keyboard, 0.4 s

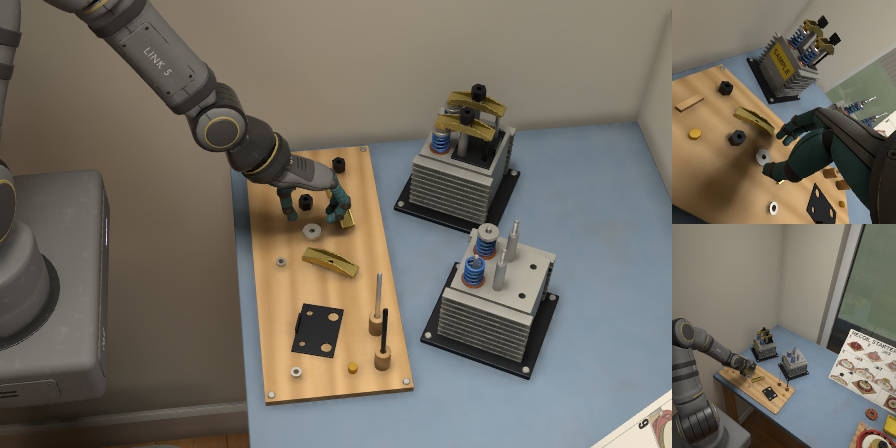R -30 1026 876, 0 100 0, 100 0 4, 36, tips 13 15 105, 20 63 105, 6 64 106. Base. Camera 1071, 0 77 64, 100 0 0

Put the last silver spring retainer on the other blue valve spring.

> a2 f16
